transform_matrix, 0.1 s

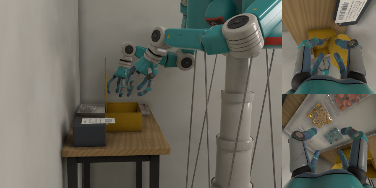R 291 -485 96, 18 -8 -98, 26 96 -3, 79, tips 0 -46 123, 46 0 123, 0 46 123, -46 0 123. L 416 -86 183, 25 -48 -84, 90 44 2, 44, tips 0 29 123, 28 0 123, 0 -28 123, -28 0 123. Base. Camera 976 972 368, -48 -86 -17, -88 48 1
right matrix: -0.948 0.264 0.177 0.291 0.254 0.964 -0.082 -0.485 -0.192 -0.033 -0.981 0.096; gripper: 0.079; thumb: 0.000 -0.046 0.123; index: 0.046 0.000 0.123; middle: 0.000 0.046 0.123; ring: -0.046 0.000 0.123
left matrix: -0.361 0.898 0.251 0.416 0.757 0.439 -0.484 -0.086 -0.545 0.015 -0.838 0.183; gripper: 0.044; thumb: 0.000 0.029 0.123; index: 0.028 0.000 0.123; middle: 0.000 -0.028 0.123; ring: -0.028 0.000 0.123
base: 0.000 0.000 0.000

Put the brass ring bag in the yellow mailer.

right matrix: -0.912 0.387 0.138 0.284 0.382 0.922 -0.067 -0.528 -0.153 -0.008 -0.988 0.078; gripper: 0.078; thumb: 0.000 -0.047 0.123
left index: 0.029 0.000 0.124; middle: 0.000 -0.029 0.124; ring: -0.029 0.000 0.124
